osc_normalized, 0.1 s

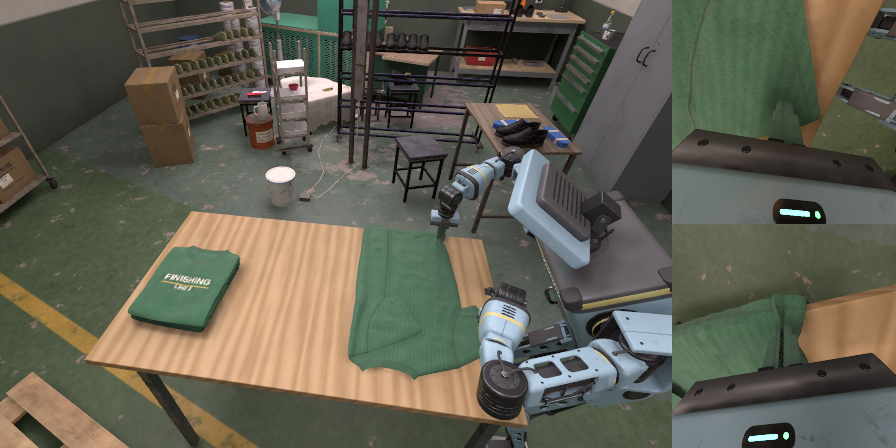R 414 -398 15, 0 1 -100, -100 0 0, 3. L 294 78 14, -1 0 -100, -100 -1 1, 0. Base. Camera 707 783 1045, 10 -75 -65, -99 -14 1

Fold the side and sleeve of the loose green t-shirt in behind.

[0.000, 0.000, 0.000, 0.000, 0.000, 0.000, 0.95, 0.000, 0.000, 0.011, 0.000, 0.000, 0.000, 0.96, 0.000, 0.000, 0.000]
